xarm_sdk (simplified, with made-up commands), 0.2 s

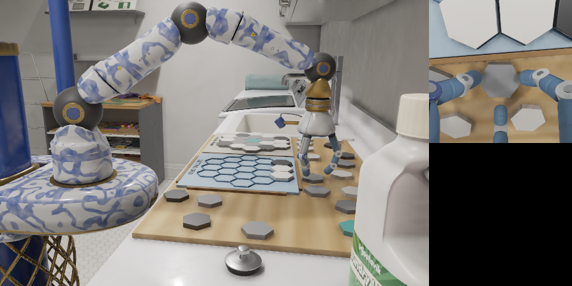R 629 124 46, 1 0 -100, 57 82 1, 51, tips 0 -33 146, 29 17 147, -29 17 147. Base. Camera 526 -784 328, -16 96 -24, 99 17 0
arm.set_servo_cartesian([628.6, 123.7, 45.6, 179.6, 0.2, 145.2])
arm.set_gripper_position(303)
arm.move_thumb(0.0, -33.4, 146.5)
arm.move_index(28.9, 16.7, 146.9)
arm.move_middle(-28.8, 16.9, 146.9)
base.move(0.0, 0.0, 0.0)

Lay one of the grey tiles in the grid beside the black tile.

arm.set_servo_cartesian([628.8, 122.8, 36.3, 179.7, 0.2, 144.7])
arm.move_thumb(0.0, -32.7, 147.1)
arm.move_index(29.5, 16.9, 146.7)
arm.move_middle(-29.0, 17.1, 146.7)
base.move(0.2, 0.0, 0.0)
